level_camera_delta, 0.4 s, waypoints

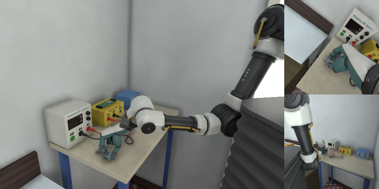R -103 427 524, -6 98 -16, -94 0 34, 7, tips 16 36 123, 23 58 125, 7 57 125, -10 40 63, -21 39 57. Camera 442, 1 33 94, 100 -4 0

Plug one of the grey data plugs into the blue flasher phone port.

R500488500500500500493t504531484i497485493m498484492r500500496l500500498
